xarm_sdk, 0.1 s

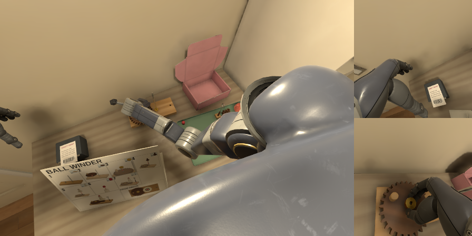R 567 -88 63, 3 14 -99, 70 -71 -8, 22, tips 14 28 124, 25 65 125, 6 64 125, -9 40 59, -21 40 54. L 508 290 390, 0 0 -100, -100 0 0, 96, tips 15 12 123, 21 -106 124, 4 -106 125, -13 -107 122, -28 -104 102. Base. Head -33 62. Camera 88 -33 796, 39 -26 -88, -55 -84 0
right.set_servo_cartesian([567.3, -88.4, 63.4, -175.6, -6.9, 44.0])
right.set_gripper_position(193)
right.move_thumb(13.9, 27.9, 124.0)
right.move_index(24.5, 65.3, 125.3)
right.move_middle(5.5, 64.2, 124.8)
right.move_ring(-9.4, 40.1, 59.4)
right.move_little(-21.1, 39.8, 54.3)
left.set_servo_cartesian([508.3, 289.9, 390.1, 179.9, -0.1, -90.0])
left.set_gripper_position(850)
left.move_thumb(15.1, 12.0, 123.1)
left.move_index(21.1, -105.7, 124.2)
left.move_middle(4.0, -106.2, 125.3)
left.move_ring(-12.5, -106.9, 121.5)
left.move_little(-28.1, -104.4, 102.2)
base.move(0.0, 0.0, 0.0)
head.move(-33.1, 61.9)

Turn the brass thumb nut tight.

right.set_servo_cartesian([567.3, -89.0, 62.7, -175.7, -6.8, 19.0])
right.set_gripper_position(62)
right.move_thumb(16.4, 44.8, 119.1)
right.move_index(22.9, 56.9, 123.1)
right.move_middle(5.5, 57.5, 122.5)
right.move_ring(-10.4, 41.1, 57.3)
right.move_little(-21.1, 40.8, 52.3)
left.set_servo_cartesian([508.3, 289.8, 390.1, 179.9, 0.0, -90.0])
